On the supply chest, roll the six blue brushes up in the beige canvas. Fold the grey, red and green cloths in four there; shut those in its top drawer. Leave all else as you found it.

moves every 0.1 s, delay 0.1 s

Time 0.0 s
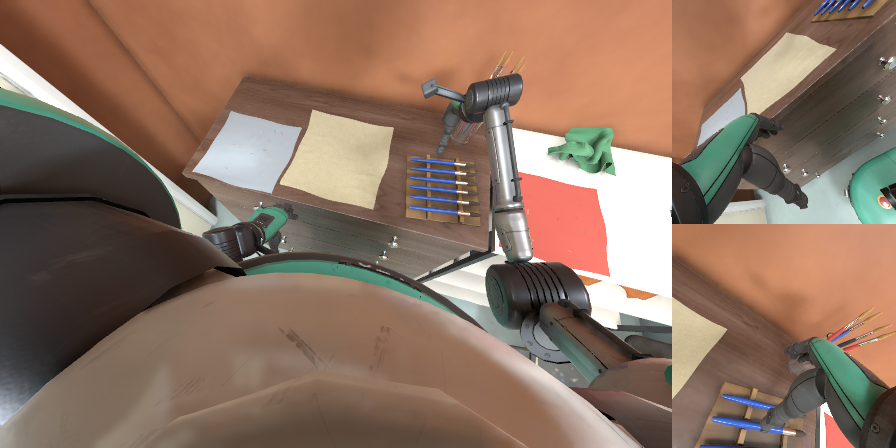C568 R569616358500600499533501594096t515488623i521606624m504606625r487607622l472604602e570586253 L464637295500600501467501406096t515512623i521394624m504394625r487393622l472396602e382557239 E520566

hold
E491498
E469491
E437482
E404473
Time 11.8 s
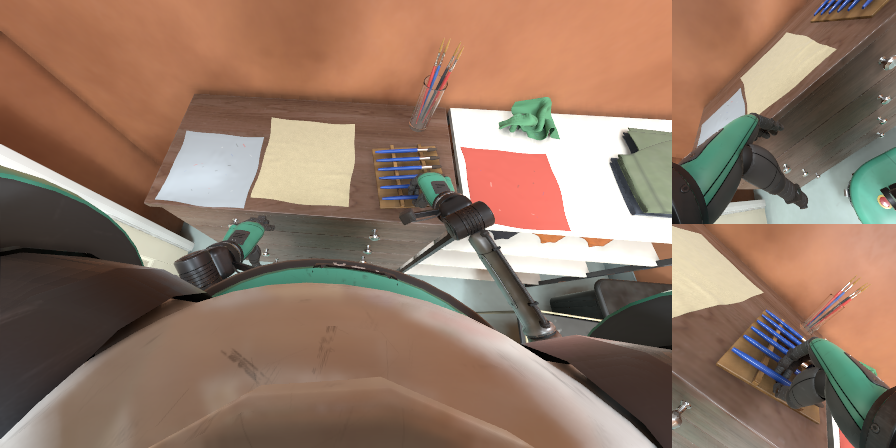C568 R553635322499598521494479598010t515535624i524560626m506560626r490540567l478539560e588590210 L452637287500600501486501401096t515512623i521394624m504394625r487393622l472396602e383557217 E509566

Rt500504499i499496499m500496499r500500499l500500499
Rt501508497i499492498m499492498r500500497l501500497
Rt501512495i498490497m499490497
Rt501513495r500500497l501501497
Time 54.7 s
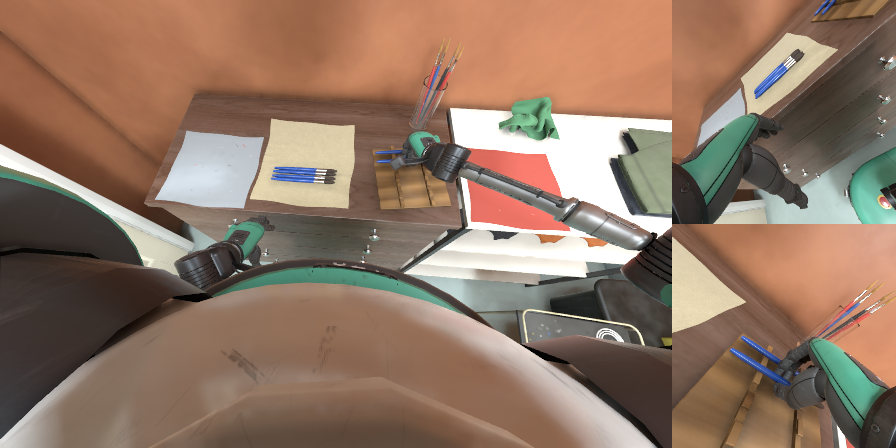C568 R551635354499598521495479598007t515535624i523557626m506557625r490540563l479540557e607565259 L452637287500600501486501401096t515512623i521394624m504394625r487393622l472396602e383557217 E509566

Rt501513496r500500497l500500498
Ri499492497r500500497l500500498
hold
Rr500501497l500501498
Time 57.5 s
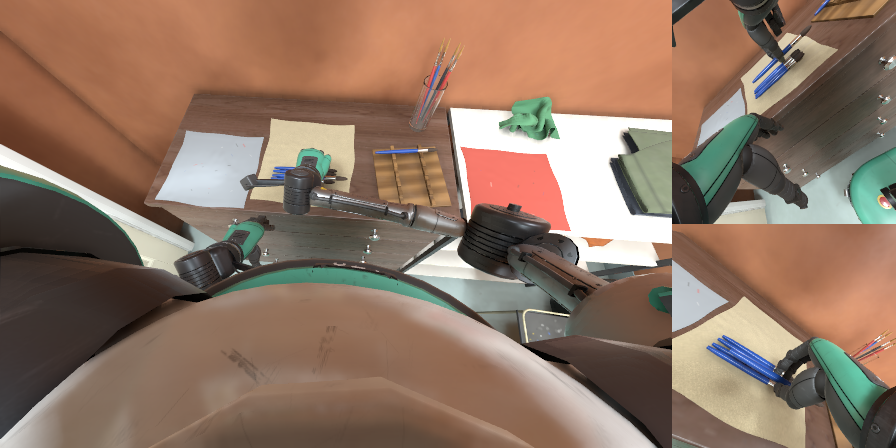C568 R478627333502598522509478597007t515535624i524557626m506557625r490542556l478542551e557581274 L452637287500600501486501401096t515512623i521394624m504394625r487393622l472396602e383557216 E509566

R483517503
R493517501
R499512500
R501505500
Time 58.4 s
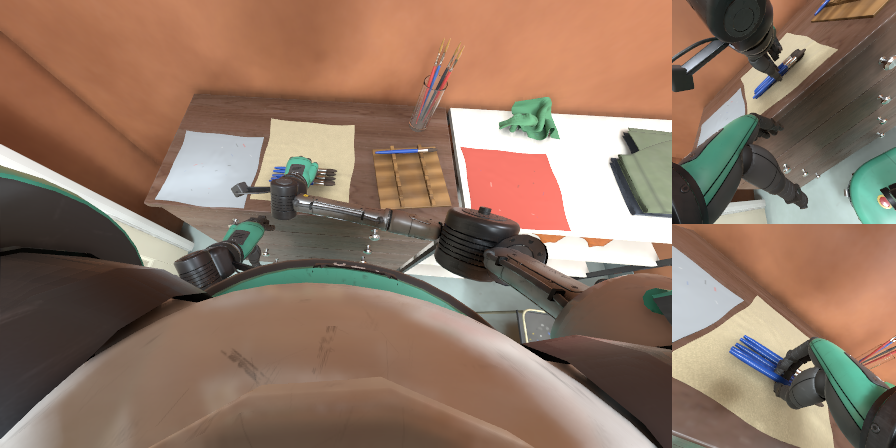C568 R473634333502598522509478597007t515535624i524557626m506557625r490542556l478542551e552582273 L452637287500600501486501401096t515512623i521394624m504394625r487393622l472396602e383557217 E509566

Rt500499500i500501500m500501500r500499500
Rt500499500i500502500m500502500
Rt500498499m500502499
Ri500503500m500503500
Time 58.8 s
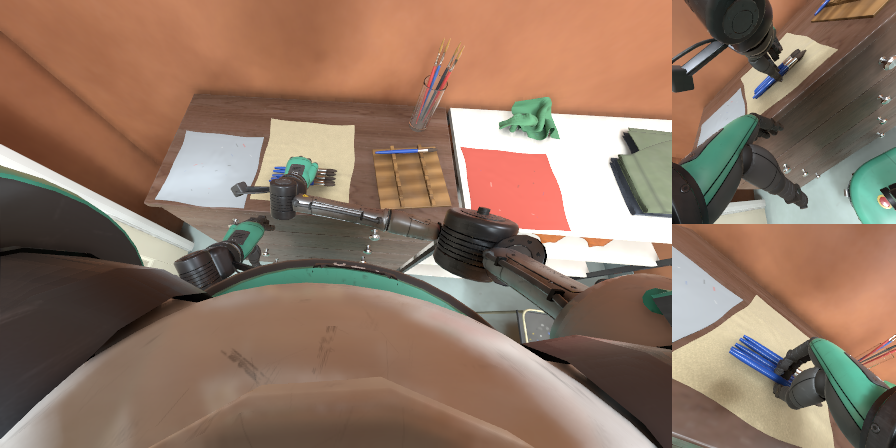C568 R473634333502598522510478597010t514533624i524558626m506559626r490542556l478542551e551582272 L452637287500600501486501401096t515512623i521394624m504394625r487393622l472396602e383557217 E509566

Rt500497500i500503500m500503500
Ri500504500m500503500r500499502l500499501
Rr500499506l500499503
Rt501500500l501497504
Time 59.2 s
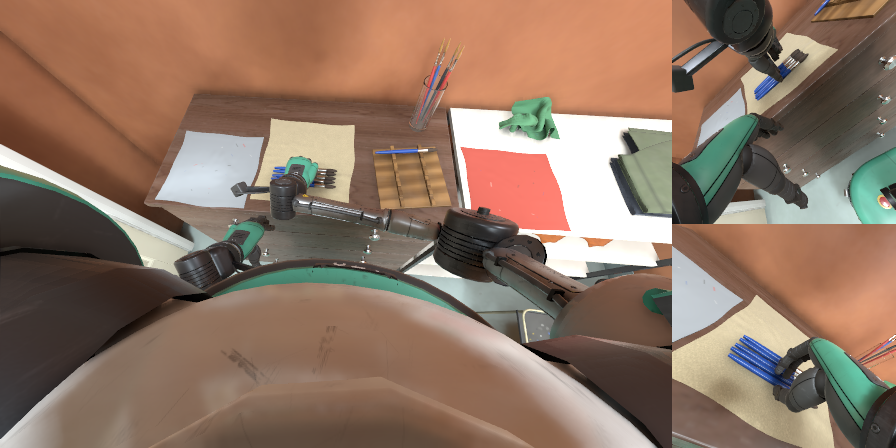C568 R473634333502598522510478597016t514531624i524562626m506562626r490541557l478541551e551582272 L452637287500600501486501401096t515512623i521394624m504394625r487393622l472396602e383557217 E509566

Rl501499505
Rr500500502
Rr500500502l500500503
Rr500500502
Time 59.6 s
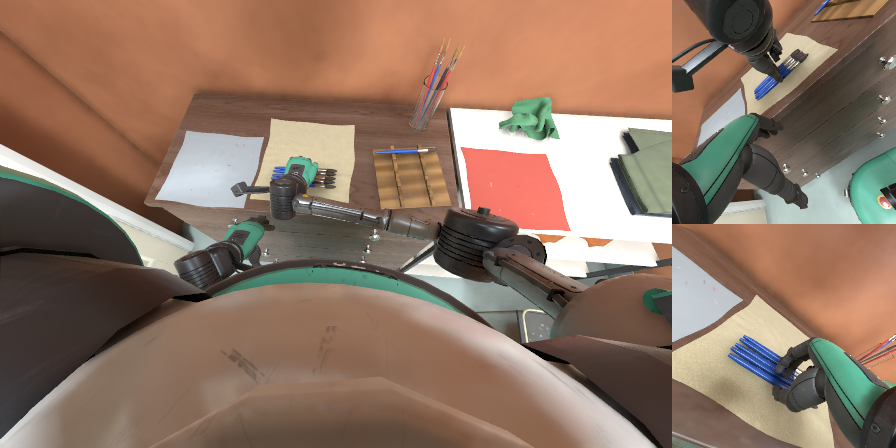C568 R473634333502598522510478597018t515531624i524563626m506563625r490541562l479539557e551582272 L452637287500600501486501401096t515512623i521394624m504394625r487393622l472396602e383557217 E509566

Rr500500502l500500502
Rr500500502
hold
R500495500
R500487500
R505480500
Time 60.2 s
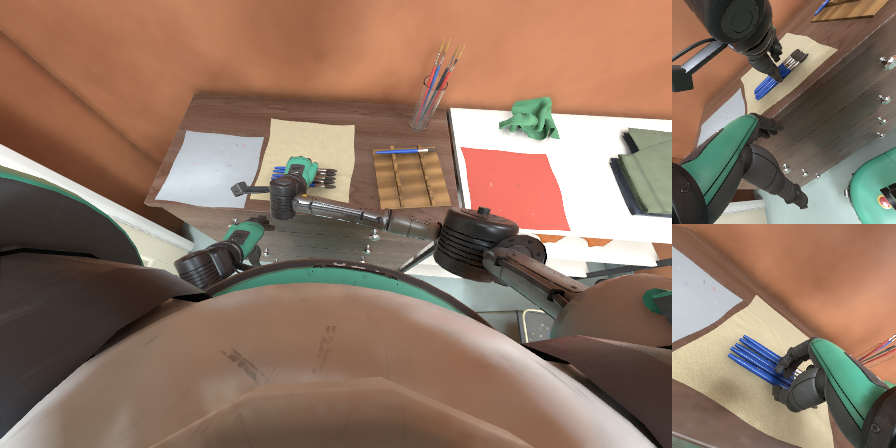C568 R473633333502598522510478597018t515531624i524563626m506563625r490541566l478539559e552581273 L452637287500600501486501401096t515512623i521394624m504394625r487393622l472396602e383557217 E509566

R514478499
R525481499e527496503
R536487499500499500500e536495501
R540492502e540495497
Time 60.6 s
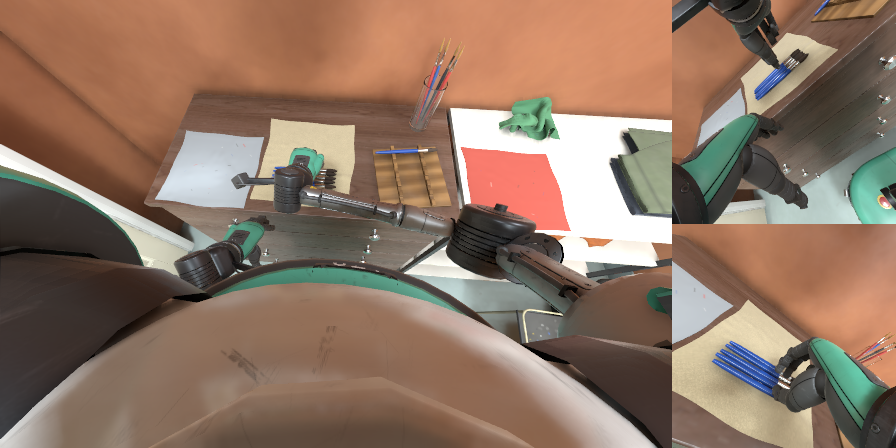C568 R479625333502597522510478597018t515531624i524563626m506563625r490541566l478539559e559580274 L452637287500600501486501401096t515512623i521394624m504394625r487393622l472396602e383557217 E509566

R539496507499498500500e537495496
R537499513499497500500e534493496
R536500519500497500500e532490497
R536499523500497500500
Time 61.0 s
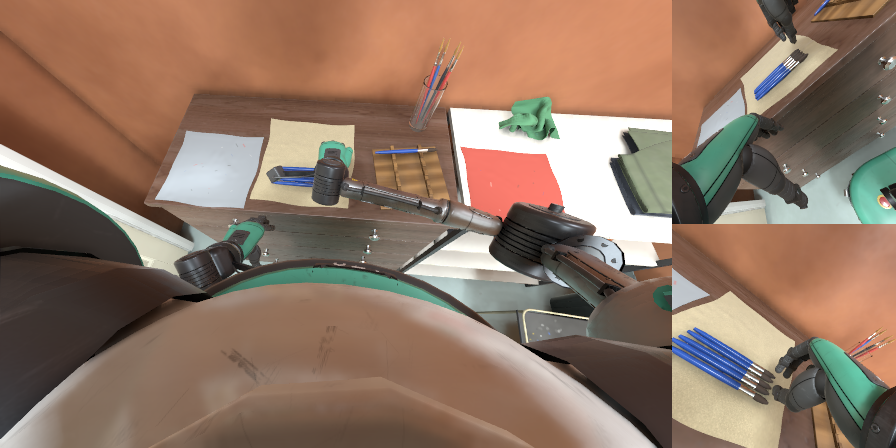C568 R496623336501598522507478597018t515531624i524563626m506563625r490541566l478539559e575578272 L452637287500600501486501401096t515512623i521394624m504394625r487393622l472396602e383557217 E509566

R537499526500497500500
R537499528500497500500
R537500529500497499500
R537500528500497500500
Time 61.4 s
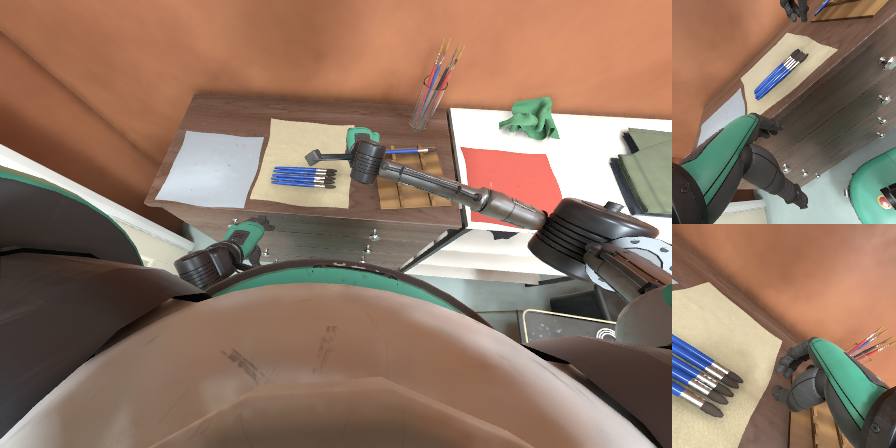C568 R511623347500598522502478598018t515531624i524563626m506563625r490541566l478539559e586573271 L452637287500600501486501401096t515512623i521394624m504394625r487393622l472396602e383557217 E509566

R537500526500497500500e519485499
R537499522500497500500
R536499517500497500500
R535500512501497500500
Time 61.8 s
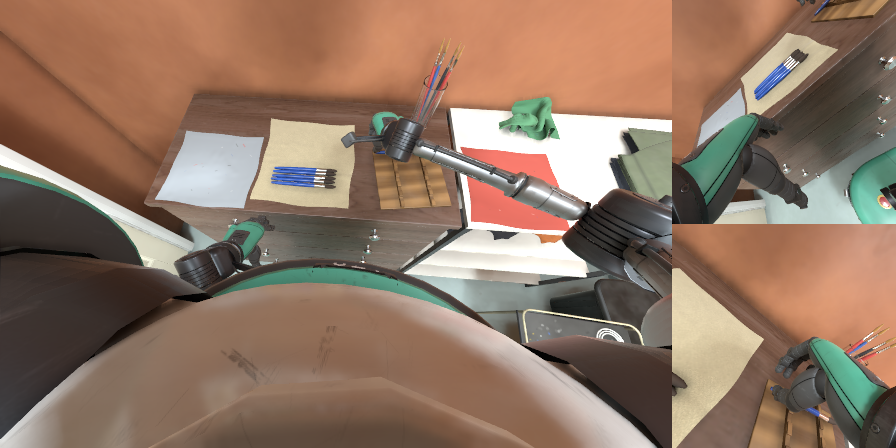C568 R529623359499598521497479598018t515531624i524563626m506563625r490541566l478539559e596566270 L452637287500600501486501401096t515512623i521394624m504394625r487393622l472396602e383557216 E509566

R534503506
R532507502500499500500
R528512500
R523514499
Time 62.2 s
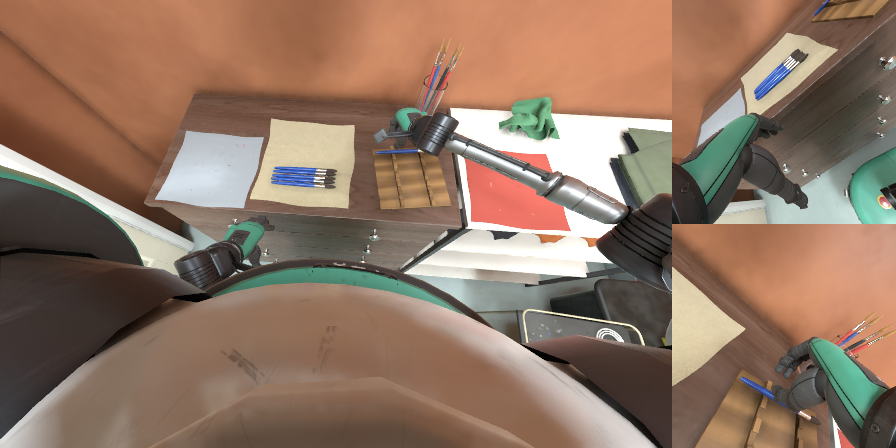C568 R542625362499598522494478597018t515531624i524563626m506563625r490541566l478539559e601564266 L452637287500600501486501401096t515512623i521394624m504394625r487393622l472396602e383557217 E509566

R518512498e507497494
R513508499
R505504499
hold
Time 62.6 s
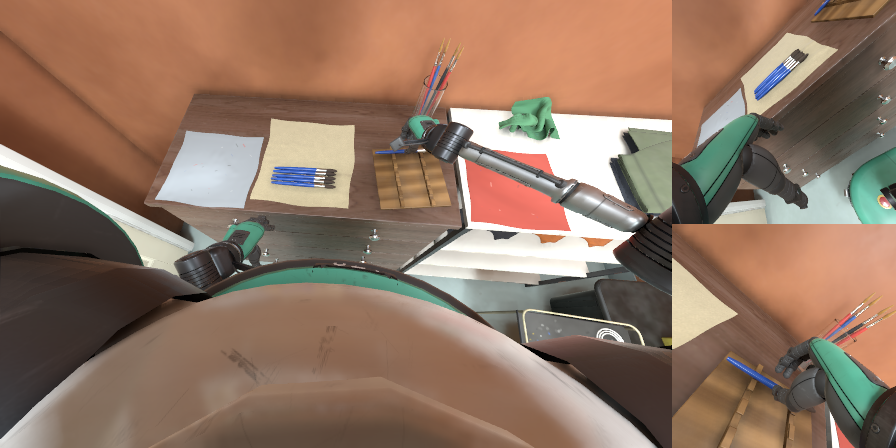C568 R551630362499598522494478597018t515531624i524563626m506563625r490541566l478539559e604563263 L452637287500600501486501401096t515512623i521394624m504394625r487393622l472396602e383557217 E509566

hold
hold
R500500500
R500502500
R500505500
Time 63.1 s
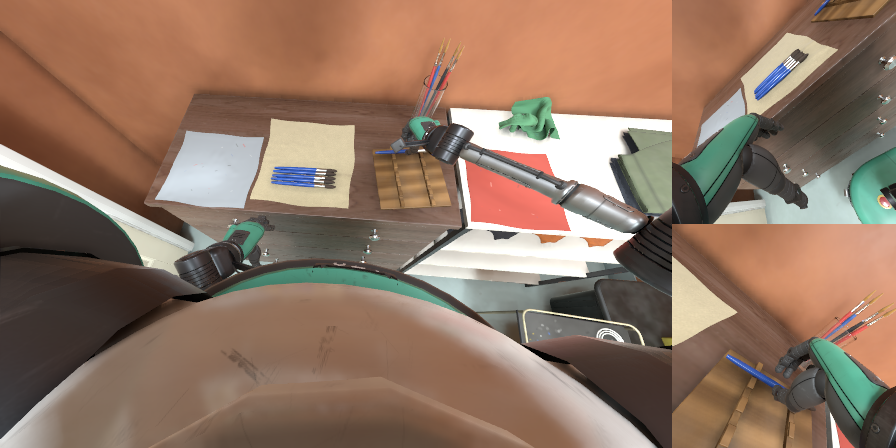C568 R551630361499598522494478597018t515531624i524563626m506563625r490541566l478539559e604563263 L452637287500600501486501401096t515512623i521394624m504394625r487393622l472396602e383557217 E509566

R500506500
R501505500
R501505500
R500505499
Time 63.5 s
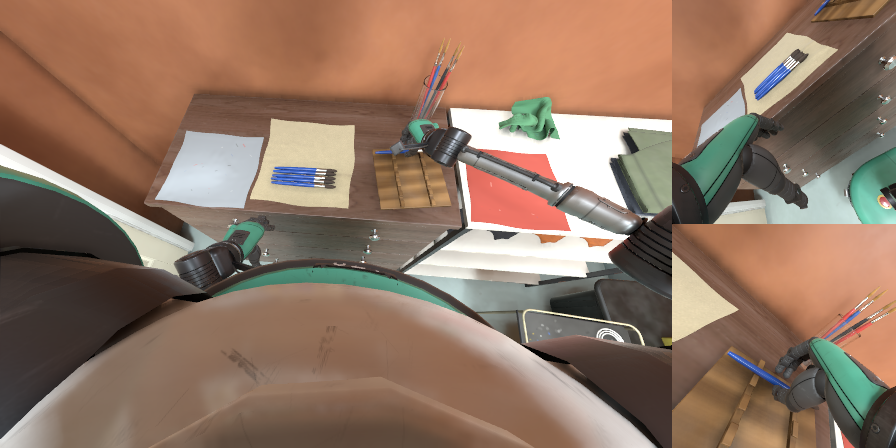C568 R551633362499598522494478597018t515531624i524563626m506563625r490541566l478539559e604564263 L452637287500600501486501401096t515512623i521394624m504394625r487393622l472396602e383557217 E509566

R500505499
R500504500
hold
hold
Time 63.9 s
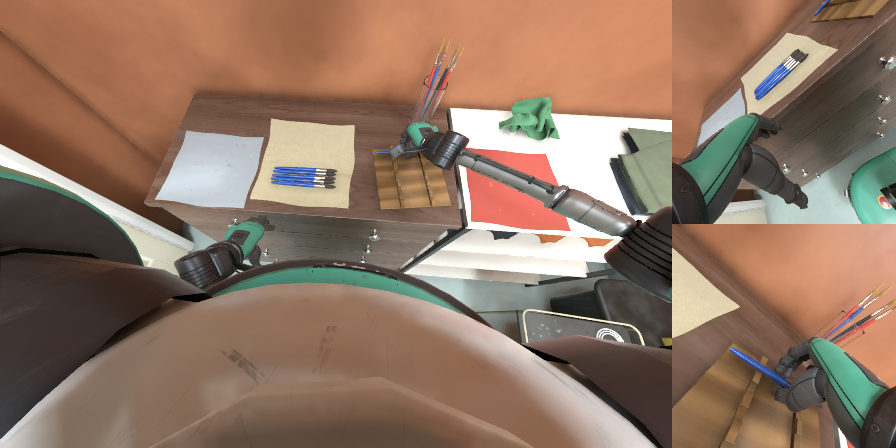C568 R551635361499598522494478597018t515531624i524563626m506563625r490541566l478539559e603565263 L452637287500600501486501401096t515512623i521394624m504394625r487393622l472396602e383557217 E509566

Ri499497500m500499500
Rt500504501i499493500m500495500
Rm500495500
Rt500505500i500493499m500494500
Rt500506499i500498499m500494499
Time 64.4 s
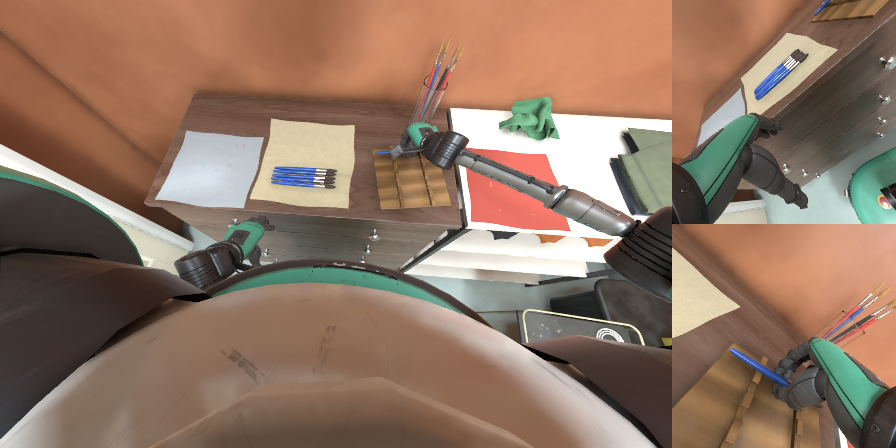C568 R551635361499598522494478597011t515533625i523558626m506560626r490541566l478539559e603565263 L452637287500600501486501401096t515512623i521394624m504394625r487393622l472396602e383557217 E509566

Rt500503499i500497499m500499499
Rt500508497i499495498m500498498
Rt501514496i499492498m500495498r500500497l501500497
Rt501517495i498491497m499493497
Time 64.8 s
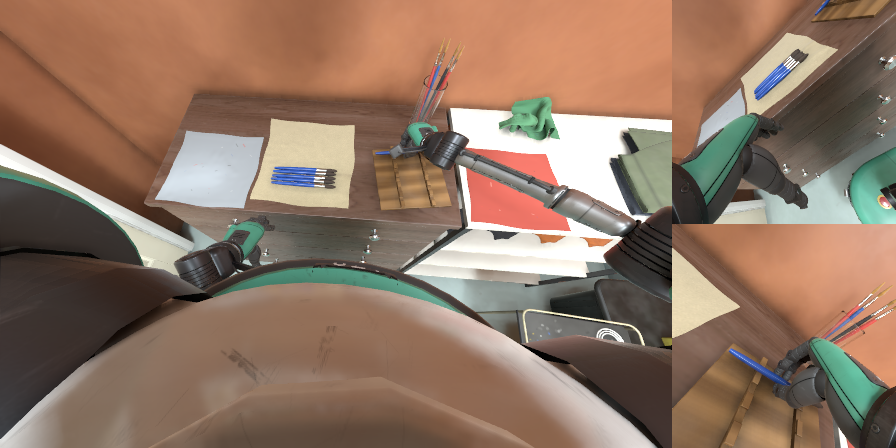C568 R551635361499598522494478597008t515534625i524557626m506558625r490541566l478539559e603565263 L452637287500600501486501401096t515512623i521394624m504394625r487393622l472396602e383557217 E509566

Rt502516495r500500497
Rr500500497l501500498
Rm500493497l500500498
Rr500500497l500500498
